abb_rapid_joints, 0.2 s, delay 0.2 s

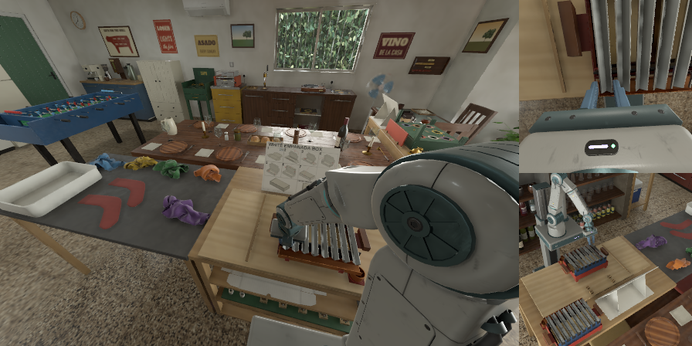R joints -17 6 10 138 -18 25 44, 390 142 145, 23 0 -97, -2 -100 0, 27. Torso joints 519. Base. Camera 10 167 726, 79 16 -59, 20 -98 0
MoveAbsJ [-17.4,5.9,10.3,138.3,-17.9,25.0,44.4], vmax, fine, tool0;
g_MoveTo 27.4;
Set_torso [518.7];
Set_base [0.0,0.0,0.0];

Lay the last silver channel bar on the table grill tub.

MoveAbsJ [-13.4,-0.1,9.5,130.5,-6.0,41.1,28.5], vmax, fine, tool0;
